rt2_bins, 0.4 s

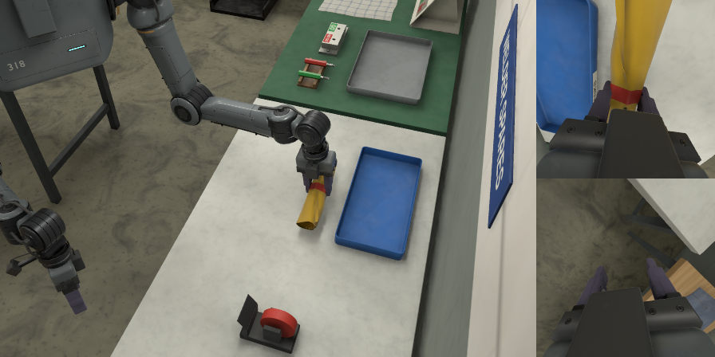R 443 -150 916, 21 0 -98, 98 0 21, 67. L 449 513 925, 11 9 -99, -74 -65 -14, 44. Base. Camera 1202 -64 1976, -59 33 -73, 49 87 -1

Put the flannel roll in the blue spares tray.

0 128 128 128 128 128 128 72 155 190 127 128 128 128 161 128 128 128
